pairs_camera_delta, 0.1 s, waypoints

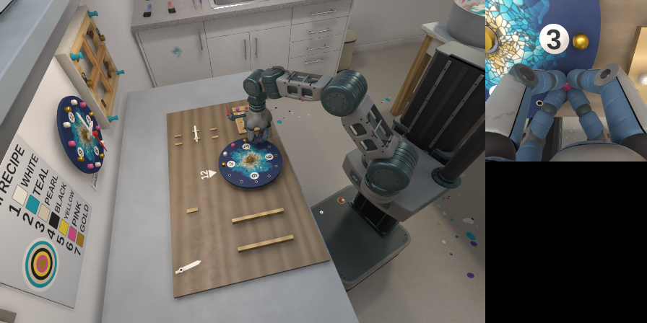R 62 -95 1071, 6 63 77, 54 -67 51, 7, tips 0 -12 156, 14 0 157, 0 14 156, -13 0 157. Base. Camera 839, -6 -63 -77

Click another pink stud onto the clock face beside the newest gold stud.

position x=+0 y=+2 z=+1 rotation rx=+0.6 ry=+0.5 rz=-0.1 grip=-7 thumb thumb_x=+0 thumb_y=+20 thumb_z=-12 index index_x=-31 index_y=+1 index_z=-21 middle middle_x=-2 middle_y=-28 middle_z=-18 ring ring_x=+28 ring_y=+1 ring_z=-18 | base forward=+0 left=+0 turn_left=+0.0
